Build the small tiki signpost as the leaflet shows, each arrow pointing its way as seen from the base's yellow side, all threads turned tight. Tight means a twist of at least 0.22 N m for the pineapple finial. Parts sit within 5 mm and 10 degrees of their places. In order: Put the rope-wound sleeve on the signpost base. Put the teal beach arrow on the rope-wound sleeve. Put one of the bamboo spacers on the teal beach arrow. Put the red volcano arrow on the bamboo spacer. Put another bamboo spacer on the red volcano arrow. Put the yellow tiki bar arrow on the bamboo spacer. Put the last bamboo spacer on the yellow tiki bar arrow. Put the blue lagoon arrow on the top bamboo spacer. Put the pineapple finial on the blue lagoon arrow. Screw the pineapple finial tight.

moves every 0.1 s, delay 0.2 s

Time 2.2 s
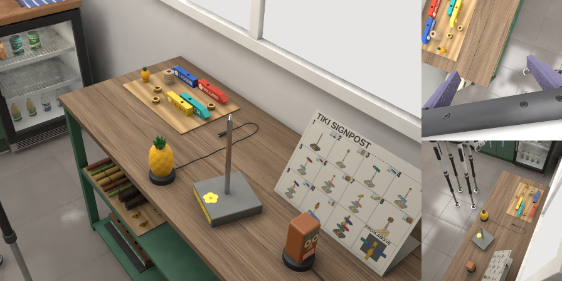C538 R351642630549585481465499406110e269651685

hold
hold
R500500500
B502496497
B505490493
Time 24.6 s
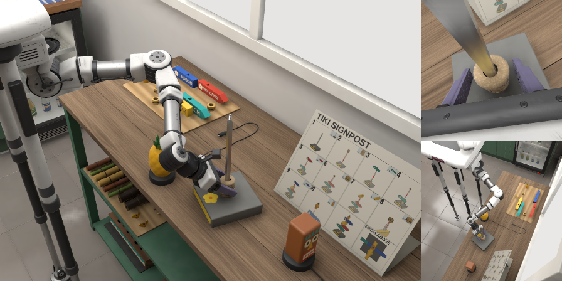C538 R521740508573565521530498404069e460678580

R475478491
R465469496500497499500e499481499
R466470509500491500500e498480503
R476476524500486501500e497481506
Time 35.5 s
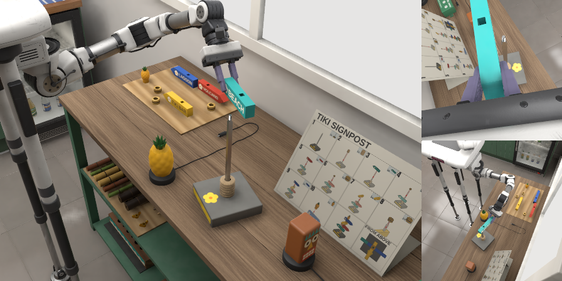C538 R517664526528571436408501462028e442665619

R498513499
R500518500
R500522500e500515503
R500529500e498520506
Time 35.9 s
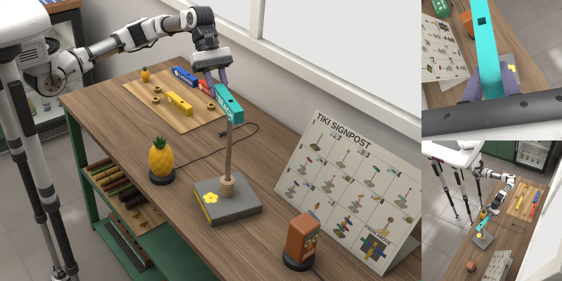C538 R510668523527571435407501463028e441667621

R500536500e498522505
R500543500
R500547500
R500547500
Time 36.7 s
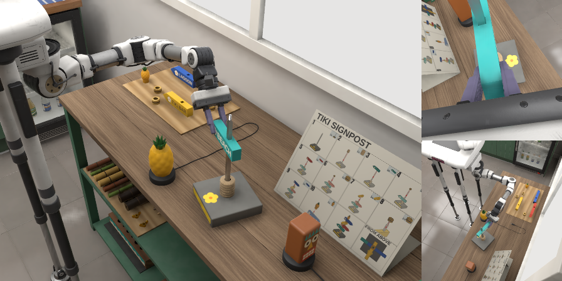C538 R511702523527571435407501462028e438687626

R499547500
R499536500
R500523500
R500511500
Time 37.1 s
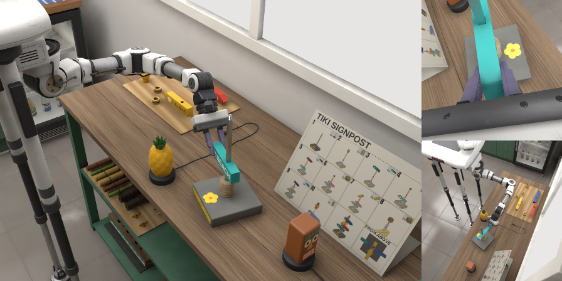C538 R511723523527571435407501462028e435698627

hold
hold
R500501500501500501523
hold
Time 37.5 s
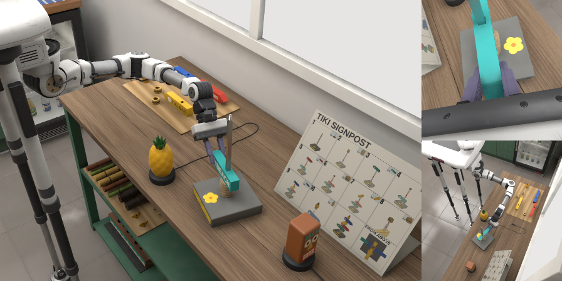C538 R511729523527570434407501462028e434701627

hold
hold
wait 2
R499497503
R494486517
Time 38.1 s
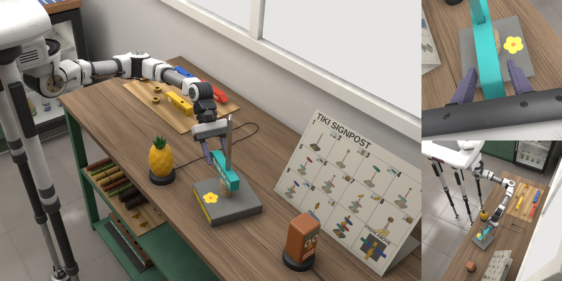C538 R511729523527571435407500462051e435701627

R487475533499499500500
R482476542499496500500
R481484545500494500500
R480495546500490500500
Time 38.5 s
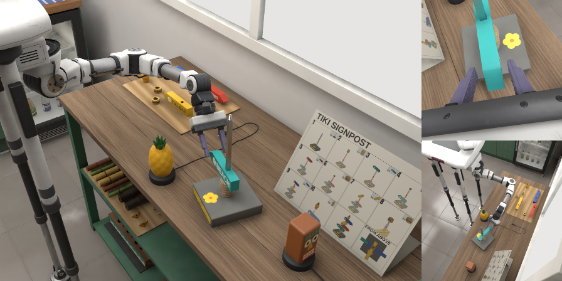C538 R508724530527571435408500461051e430699632

R479503547500486500504
R478507547500485500500
R479508547500485500500
R479509548500485500500
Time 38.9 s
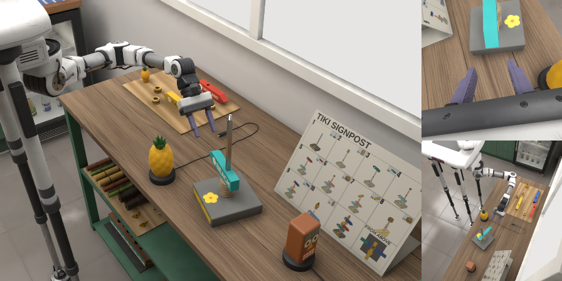C538 R499721551537570440415501448051e412699645

R479509548500484500500
R478508548499484500500e445510508
R478508547499485500500e445511504
R478509548500485501500e447508501
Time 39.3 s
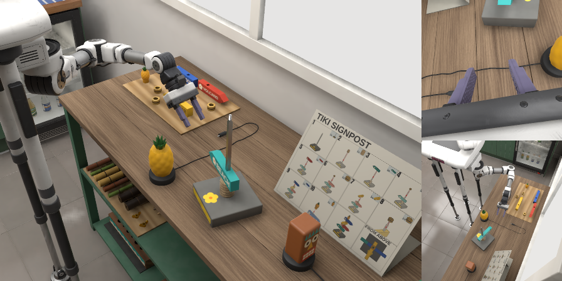C538 R491724569549570448427501432055e388701653

R478509548501484501500
R478508548500484500500
R478508549500485499500
R478509549500485500500
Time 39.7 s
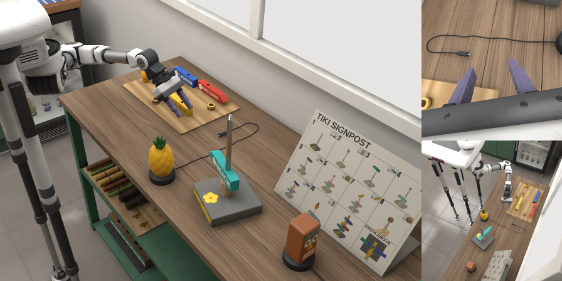C538 R479729593561570463448500415055e364705653

R478509548500485500500
R478508548500484500500
R477508549500484500500
R477508549501484500500
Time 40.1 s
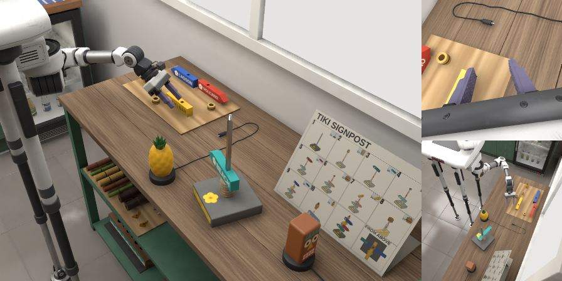C538 R471732611568569476466500406055e343708648

R477508549501484500500
R477508549500484500500
R477508549500485500500
R476508549500485500500
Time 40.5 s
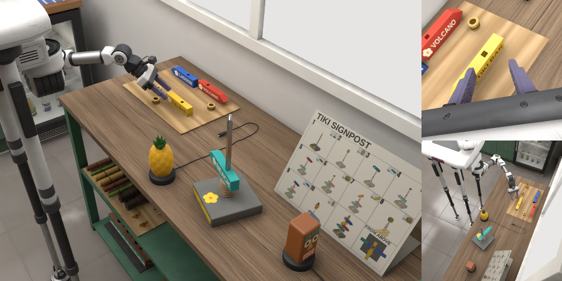C538 R459736635573569495493501400055e328709641

R476508549500484500500
R476508549500484500500
R477508545500485500500
R486505528501491500500
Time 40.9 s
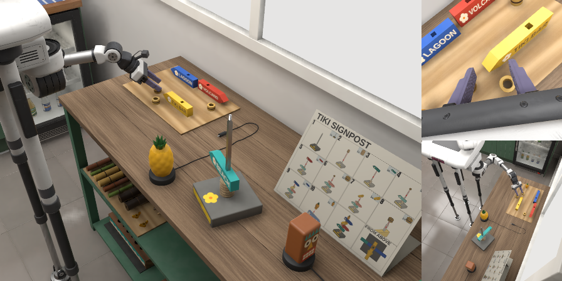C538 R449739657572568512517500401055e319711634

R496502510
R500500501
hold
hold
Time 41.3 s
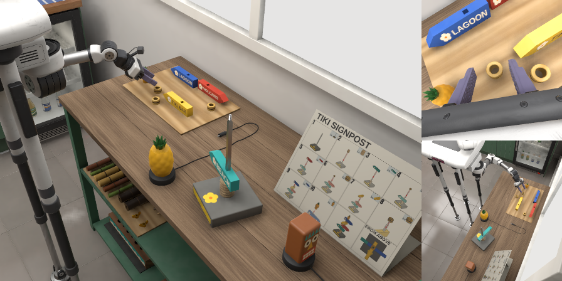C538 R442741670570568522530500405055e316712631

hold
R505515501500499500500
R510529502
R511529502500500499500
R509522502
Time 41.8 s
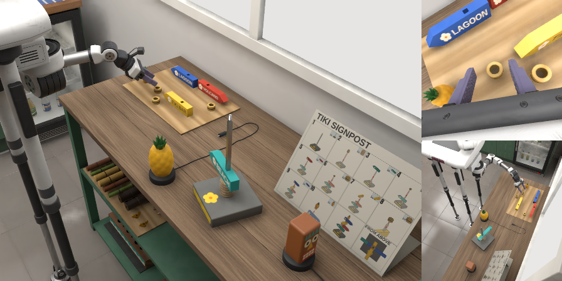C538 R443743670570568523531501405055e317714631

R504512501
R501504500
hold
R500500501500500500460
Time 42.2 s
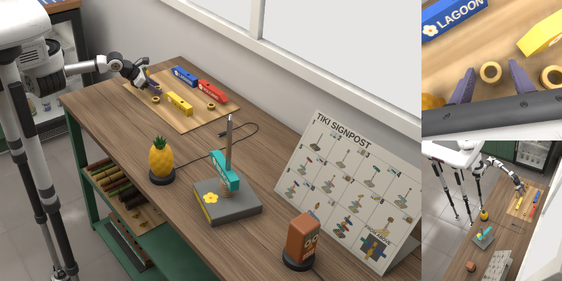C538 R447753671570567523530500405055e320719631

R500500500500500500460
R500499500500500500460
hold
R500500500500500500460
R500501500500500500462
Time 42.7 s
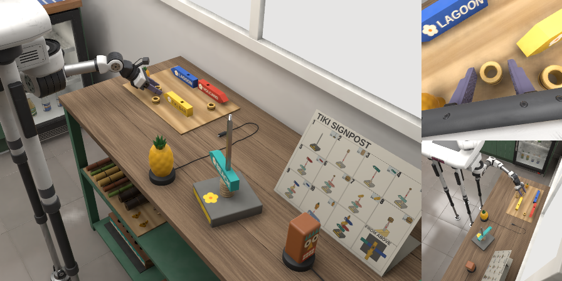C538 R447753671570567523531500405045e320719631

hold
hold
R500497500
R500477500
R501455498
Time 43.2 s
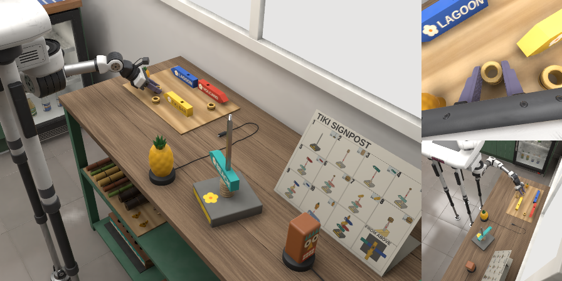C538 R447753671570567523531500405033e320719631

R504448490500502500500
R508450482500504500500
R513457472500506500500
R517464463500507500500
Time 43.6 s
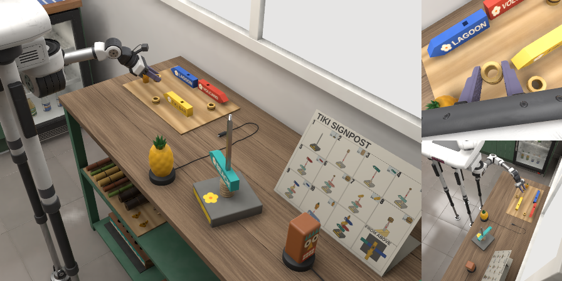C538 R448735668571567522529500404033e320712635

R520472457500508500500
R521477454500510500500
R522480453500510500500
R521481452499510500500
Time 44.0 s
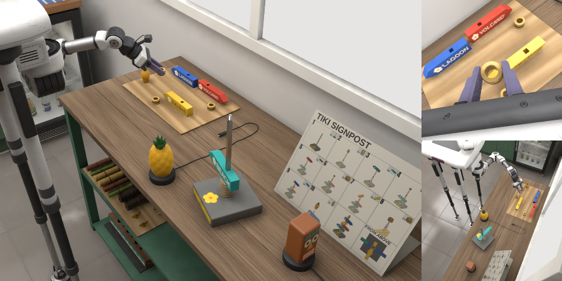C538 R456720651572568514518501402033e325703641

R521480452499510499500
R521480452500510500500
R522480452500510500500
R522480452500509500500
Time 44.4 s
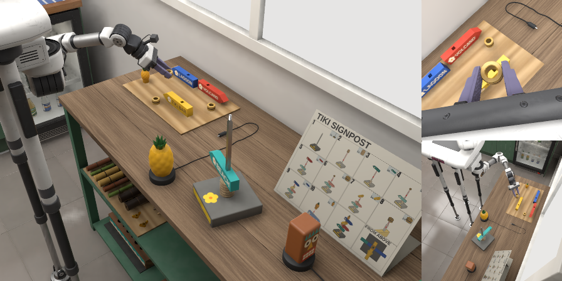C538 R464713632573568504505500400033e336698648

R521480452500509500500
R520480452500510499500
R521480452500510499500
R521479452499510500500
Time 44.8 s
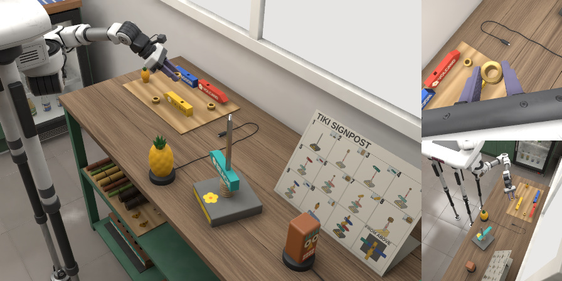C538 R474703609573568492489501401033e354690654

R521480452499510500500
R521480453500510500500
R520479452500509499500
R520479452500509499500
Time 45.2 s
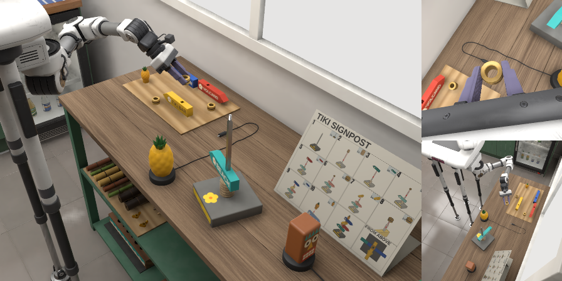C538 R483694587570568481474500404033e375681656

R521480452500510500500
R521480452500510500500
R520480452500510500500
R520479453500510499500
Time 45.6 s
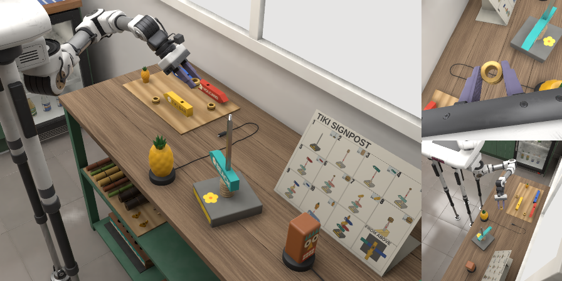C538 R491686569568568472462501408033e397672652

R520479453499510499500
R520479453499509500500
R520479452500509500500
R519480452500510499500
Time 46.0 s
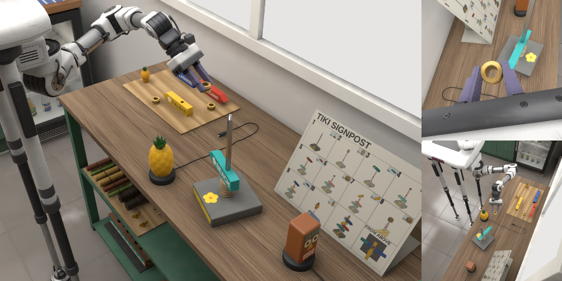C538 R501676545562568461447500415033e416664642

R519480453500510499500
R518481456500509500500
R512488473499505500500
R504496491
